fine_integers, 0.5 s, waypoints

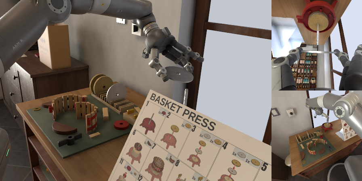R 707 256 1053, 31 -66 -69, 91 42 0, 106, tips 0 -60 176, 30 126 156, 0 69 179, -30 127 155. Base. Camera 345 -508 1316, 25 89 -38, 97 -26 3
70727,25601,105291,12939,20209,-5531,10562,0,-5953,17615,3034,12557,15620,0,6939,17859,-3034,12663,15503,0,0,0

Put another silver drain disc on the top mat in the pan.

73100,21823,102660,11617,18372,-6692,9116,0,-4102,17515,3034,12688,15491,0,4602,17941,-3034,12581,15493,2,0,-5
